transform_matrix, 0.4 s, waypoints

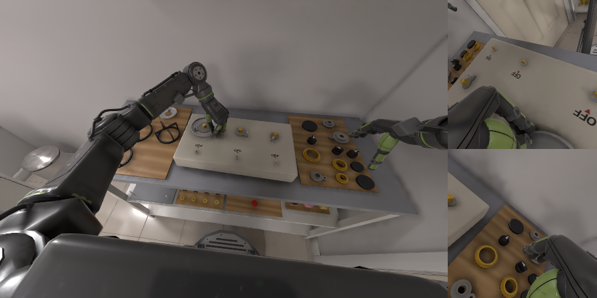R 397 -374 189, 0 1 -100, 100 0 0, 96, tips 15 -12 123, 21 106 124, 4 106 125, -13 107 122, -28 104 102. L 514 87 92, 3 11 -99, 44 89 11, 0, tips 14 -39 124, 24 -50 126, 7 -52 125, -10 -43 56, -22 -42 51. Base. Camera 96 6 544, 59 6 -80, 10 -99 0
right matrix: 0.000 1.000 -0.001 0.397 1.000 0.000 0.008 -0.374 0.008 -0.001 -1.000 0.189; gripper: 0.096; thumb: 0.015 -0.012 0.123; index: 0.021 0.106 0.124; middle: 0.004 0.106 0.125; ring: -0.013 0.107 0.122; little: -0.028 0.104 0.102
left matrix: -0.896 0.444 0.026 0.514 0.444 0.889 0.115 0.087 0.028 0.114 -0.993 0.092; gripper: 0.000; thumb: 0.014 -0.039 0.124; index: 0.024 -0.050 0.126; middle: 0.007 -0.052 0.125; ring: -0.010 -0.043 0.056; little: -0.022 -0.042 0.051
base: 0.000 0.000 0.000

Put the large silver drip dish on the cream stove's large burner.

right matrix: 0.000 1.000 -0.001 0.397 1.000 0.000 0.008 -0.374 0.008 -0.001 -1.000 0.190
left matrix: -0.896 0.444 0.027 0.514 0.444 0.889 0.116 0.087 0.027 0.115 -0.993 0.092; gripper: 0.016; thumb: 0.015 -0.032 0.124; index: 0.024 -0.064 0.126; middle: 0.007 -0.061 0.125; ring: -0.010 -0.043 0.061; little: -0.021 -0.040 0.055
